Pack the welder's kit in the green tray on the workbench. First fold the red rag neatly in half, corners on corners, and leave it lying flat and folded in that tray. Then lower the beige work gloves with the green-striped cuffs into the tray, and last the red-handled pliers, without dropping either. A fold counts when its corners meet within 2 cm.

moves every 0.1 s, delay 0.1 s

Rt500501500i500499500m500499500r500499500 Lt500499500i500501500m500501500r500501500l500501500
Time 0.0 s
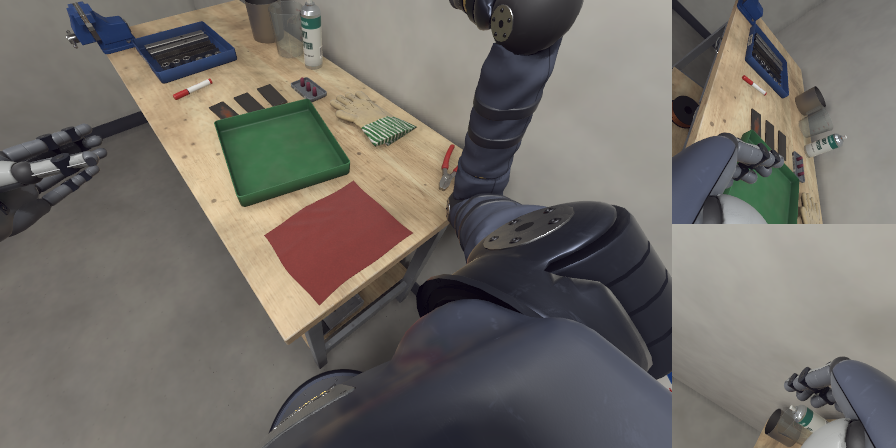C556 R522525374418499558558502582096t515488623i521606624m504606625r487607622l472604602e562605323 L425557310578502562560469426096t515512623i521394624m504394625r487393622l472396602e394610209

R500505499501498497500t500509501i500491501m500491500r500491500l500493504 L503503500499500503500t500491501i500509501m500509500r500509500l500507504
R499512498502496493500t500512501i500486501m500488500r500488500l500491505 L507507501498500507500t500488501i500513501m500512500r500512500l500508504
R499518497502495489500t500515501i500487501m500488500r500488500l501491504 L511509501498500510500t500485501i500513501m500512500r500512500
R499522496503493487500t500513500i500488500m500488500r500488500l501490504 L513511501498500512500t500487500i500512500m500512500r500512500l501507503
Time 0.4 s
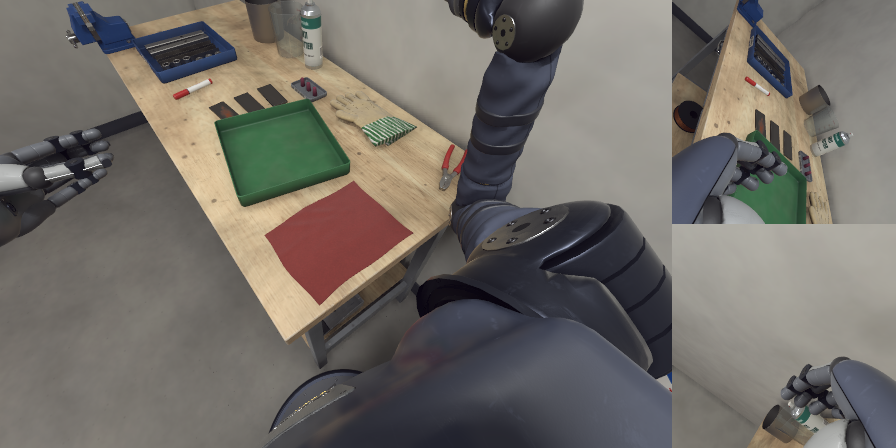C556 R521529373416504554554496584082t515499624i521593625m504596625r488596622l472597606e563607320 L427560310578508562562472426081t515501624i521406625m504404625r487404622l472403606e394610209

R499524496503492486500t500505500i500496500m500489500r500489500l500492502 L515513501497500513500t500499500i500500499m500501500r500507500l501506503
R498525496503492485500t500505500i500497500m500495500r500495500l500493501 L516514501496500514500t500488500i500506500m500504500r500507500l500509502
R497526496503492484500t500502500m500501500r500497500 L516515502496500515500t500496500i500504500m500505500l500502501
R497526495503491484500t500513500i500494500m500499500 L516515502496501515500m500505500l500502500
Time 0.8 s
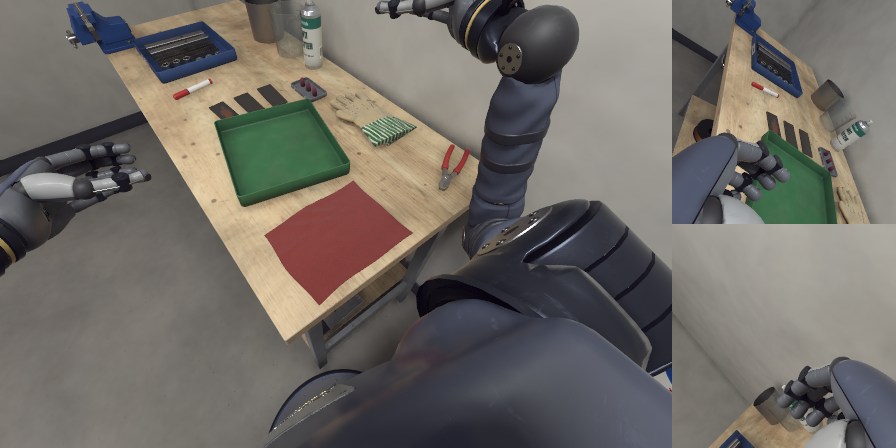C556 R520540371413521545541481589063t515508624i521586626m504585625r488585622l473586609e569612312 L433567311574527561567482428062t515490625i521414625m504411625r488414622l473414610e392608211

R498526495503491484500t500502500i500498500m500498500 L517515502497501515500t500498500i500502500m500501500l500500499
R498526496503492484500t500510499i500495499m500495499 L517515502497500515500t501483498i500509500m500504500l500501499
R497526496504492485500t500495500i500501500m500499500 L517515502496500515500t500501500i501500500m500502500l499498499
R497527495504491485500t500495500 L517515502496500515500i500497500
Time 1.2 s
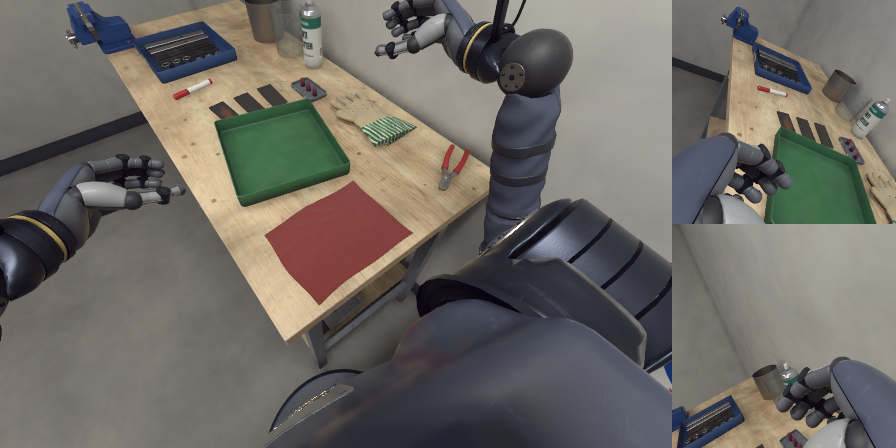C556 R519553369416541535523469592050t515517624i521581625m504583625r488584622l473586609e575615303 L440574312566547559569494428046t516480624i521421626m504416625r488416622l474417611e392606216

R497527495503491484500 L517516502496500515500
R496526495503492484500 L518515502496500515500
R496526495503492484500 L518515502496500515500e508499519
R496526496503491484500 L517516502497500515500e509499519
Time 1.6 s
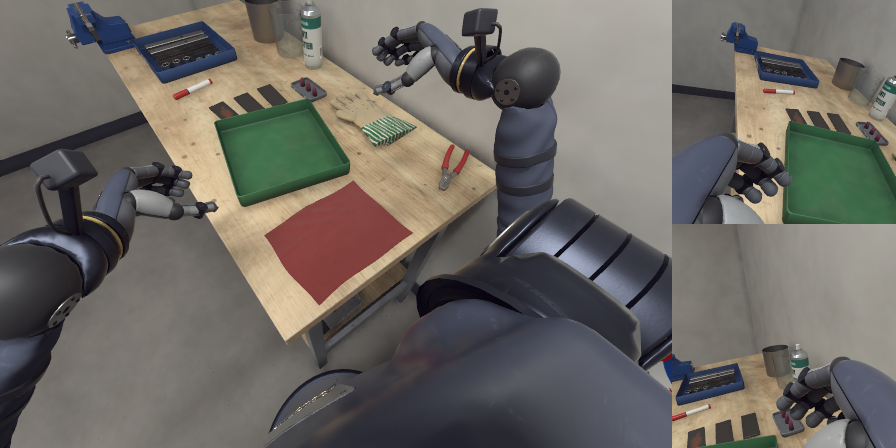C556 R518566366424559527502461592058t515511624i521583626m504584625r488584622l473586609e581615297 L448582313553564556569506428058t515489625i521417626m504417625r488416622l473417611e393604223

R497527496503491484500 L518516502497500515500e504493520
R496527495503492484500 L519515502496501515500e490472524
R496526495504492484500 L519515502496501515500e479448529
R496526495504491485500 L516517502496500515500e483441533
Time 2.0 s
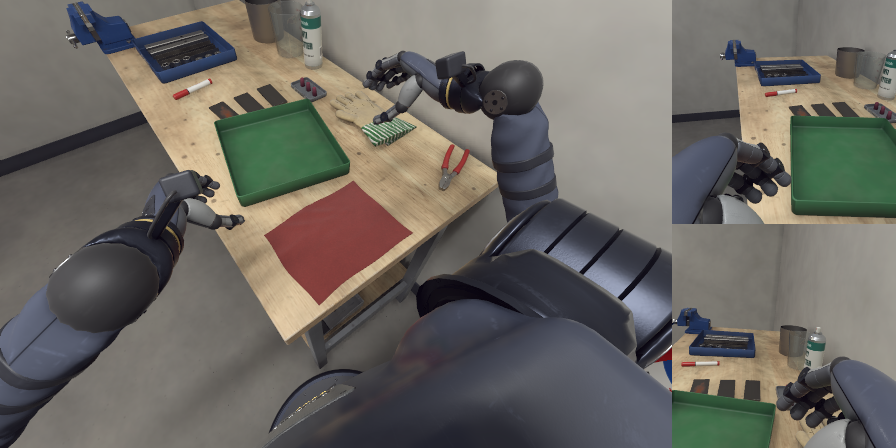C556 R517579364438575521480459589058t515510624i521583626m504584625r488584622l473586609e587613293 L455589313537577552565518427058t515489625i521417626m504417625r488416622l473417611e394599233

R496527494503491485500 L516517502496500514500e496450534
R496527494503492484500 L518517501495500515500e508461535
R496526494503492484500 L518516501495500515500e517470534
R497526492503492484500 L518516501496501515500e522478531
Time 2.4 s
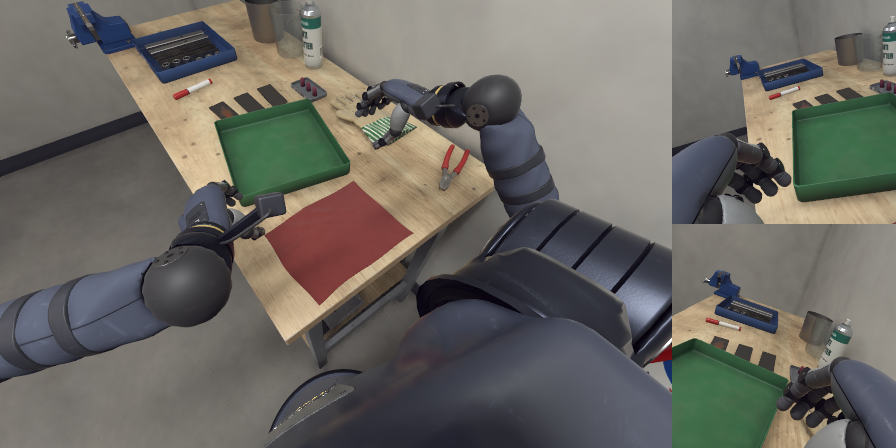C556 R516591362455587518458462582058t515510624i521583626m504584625r488584622l473586609e592610290 L462597314517586547560529426058t515489625i521417626m504417625r488416622l473417611e391577248

R498526489502492485500 L519518499495501514500e525481530
R499527486501493486500 L520520498494500512500e527480529
R501530482497495488500 L522522499492500508500e530487525
R503533476492498490500 L525525498489500504500e529512516
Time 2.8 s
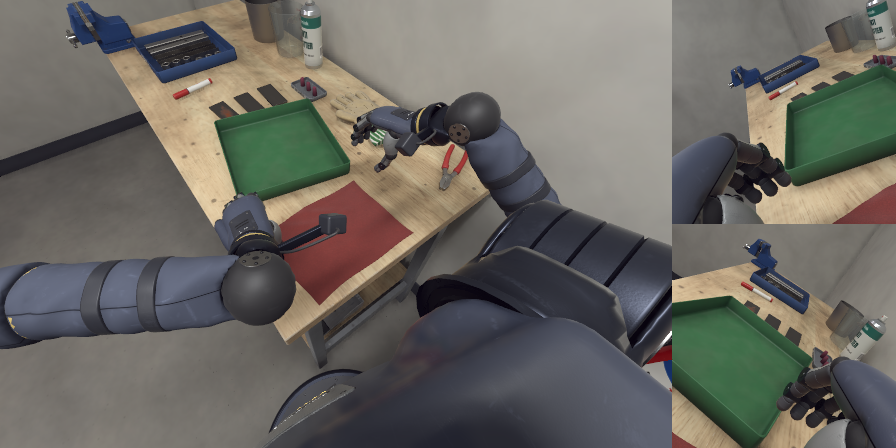C556 R516603356474595516442471576058t515510624i521583626m504584625r488584622l473586609e596607289 L470606314500591540554534423058t515489625i521417626m504417625r488416622l473417611e402568261

R505532473491500492500 L524526496489500502500e526528508
R505527474492500493500 L521523495490500501500
R504517482494500496500 L514515496493500500500
R501507492 L506506499
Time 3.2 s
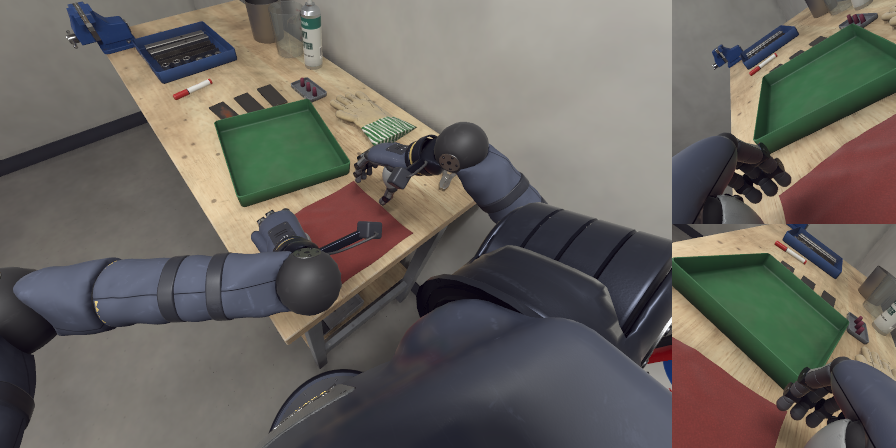C556 R518617345485599503439488578058t515510624i521583626m504584625r488584622l473586609e598607282 L480617312497597526553523418058t515489625i521417626m504417625r488416622l473417611e414575266

R500501499499500499500 L501501500500500500500
hold
hold
R501506499499500499500 L500503500498500499500
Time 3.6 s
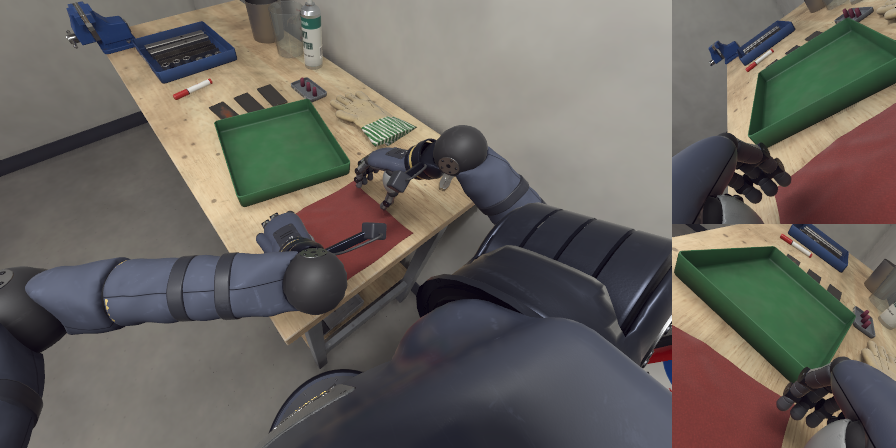C556 R519618344486599502439490578058t515510624i521583626m504584625r488584622l473586609e599607281 L481618311497597525553523418058t515489625i521417626m504417625r488416622l473417611e416575267

R502515499497500498500 L499509501495500496500
R502519499495500497500 L499513503492500494500
R502519499495500497500 L498516503491500493500
R502515499497500498500 L499516502492500494500
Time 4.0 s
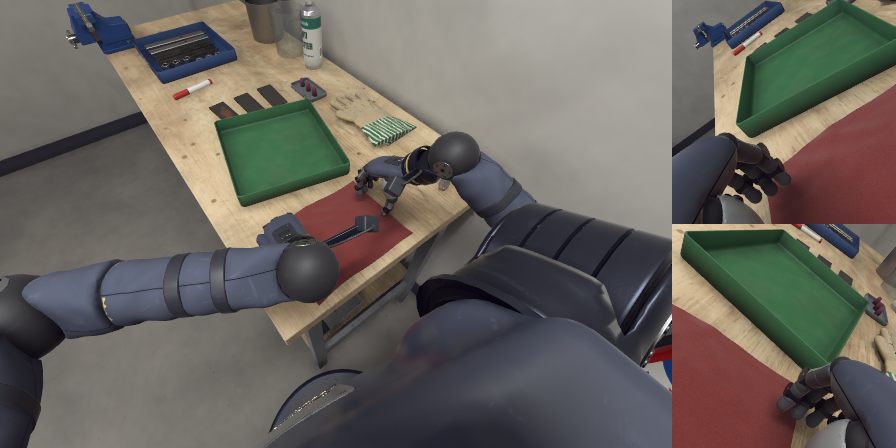C556 R519624343489599496438496579058t515510624i521583626m504584625r488584622l473586609e599607281 L481622312503599516554512417058t515489625i521417626m504417625r488416622l473417611e414577265

R501510499499500499500 L499513502494500495500
R500506499 L500510501
R500505499 L500508500499500499500e500507497
R500504500 L500507499
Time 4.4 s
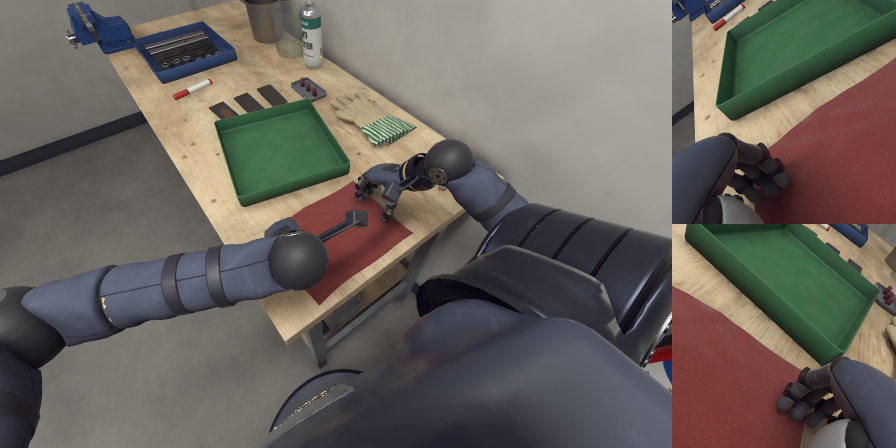C556 R520629343491599495438499579058t515510624i521583626m504584625r488584622l473586609e599607280 L481628312509599508554502416058t515489625i521417626m504417625r488416622l473417611e412580263

R500504500 L500506500
R500504500 L500504500
hold
hold
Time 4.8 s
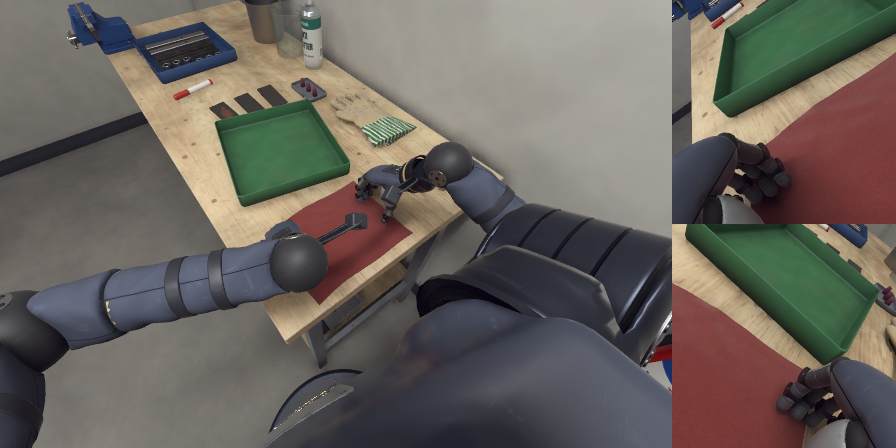C556 R520629343491599495438498579058t515510624i521583626m504583625r488584622l473586609e599608280 L481629313509599509554502416058t515489624i521417626m504416625r488416622l473417611e413582263

R500503500t500505500i500496499m500495500r500495500l500494500 L500503500t500495500i500505500m500505500r500505500l499497498
R500502500 L500502500l499497498
Rt500505500i500495500r500495500l500494500 Li500505500r500505500l499497498
Rt500505500i500495500m500496500r500495500l500494500 Lt500495500i500505500m500505500r500505500l499496498
R500502500500500500500m500496500r500495500l500494500 Li500505500r500505500l499496498
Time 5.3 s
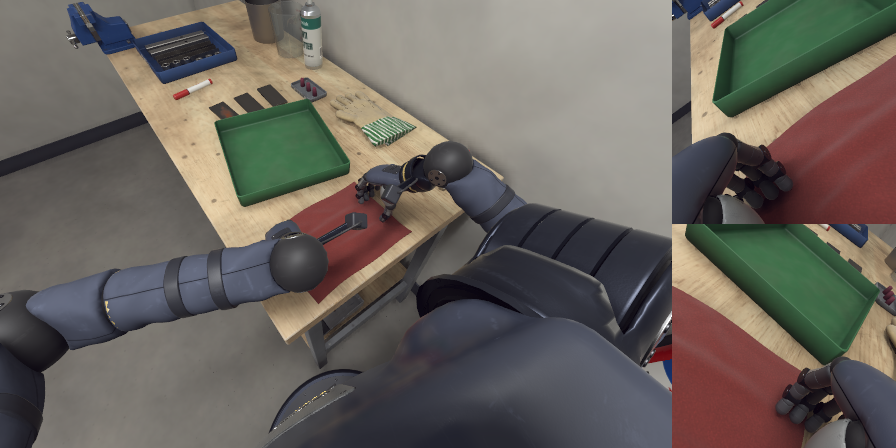C556 R520629343491599495438498579050t515514624i521578625m504579625r488578622l472579609e599608280 L481629312509599508554502416050t515486624i521422626m504421625r488421622l473418611e413582263

Rt500504500i500495500m500496500r500495500l500494500 Lt500496500i500505500m500504500r500505500l499496498
Rt500505500i500496500m500496500r500495500l500495500 L500502500501500501500t500496500i500506500m500504501r500505500l499492498
R500502500i500496500m500496500r500495500l500495500 Lt500495500i500506500m500504501r500505500
R500502500500500501500t500505500i500496500m500496500r500495500l500495500 Li500506500m500505500r500505500
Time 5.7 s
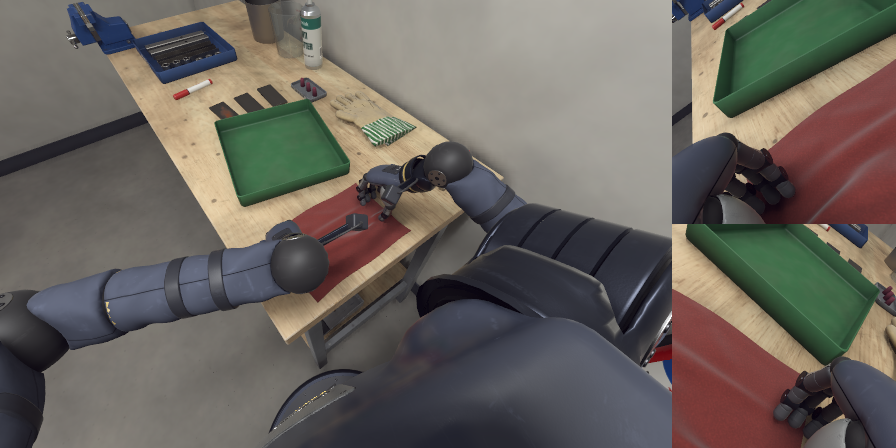C556 R520629343491599495438498579042t515517624i521572625m504574625r488571622l472571609e599608280 L481629312509599509554503416041t516483625i521429626m504426625r488428622l473413610e413582263

Rt500505500i500496501m500496501r500495500l500495500 Lt499495500i500506500m500506500r500505500
Rt500505500i500496501m500496501r500495500l500495500 Lt499495500i500506500m500505500r500505500
R500502500501500500500t500506500i500495500m500496500r500495500l500495500 Lt499495500i500506500m500505500r500505500
Rt499506500i500493500m500495500r500495500l500495500 L500502500501500501500t500495500i500506500m500505500r500505500
